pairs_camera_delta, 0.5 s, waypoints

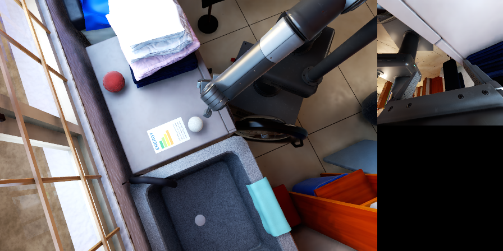R 110 -166 927, 13 -35 93, -99 -10 11, 110. Camera 1815, 0 -18 -98

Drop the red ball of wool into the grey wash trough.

position x=-181 y=+85 z=-18 rotation rx=+7.5 ry=-9.0 rz=-12.3
